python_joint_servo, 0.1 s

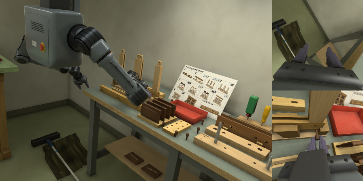R joints 35 34 -63 101 8 -78 46, 591 -182 880, 71 -24 -66, -1 -94 34, 14. L joints -12 48 -18 109 -9 -56 -78, 454 395 774, 57 23 -79, 68 -67 30, 58. Torso joints 512. Base. Camera -579 -1133 1452, 69 63 -34, 70 -70 12
right.servo_j([0.608, 0.602, -1.106, 1.769, 0.146, -1.366, 0.797])
right.gripper.move(0.014)
left.servo_j([-0.212, 0.843, -0.319, 1.898, -0.158, -0.973, -1.370])
left.gripper.move(0.058)
torso.move(0.512)
base.move(0.000, 0.000, 0.000)

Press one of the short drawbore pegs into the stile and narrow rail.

right.servo_j([0.607, 0.592, -1.094, 1.752, 0.139, -1.355, 0.792])
right.gripper.move(0.000)
left.servo_j([-0.213, 0.843, -0.319, 1.898, -0.159, -0.972, -1.370])
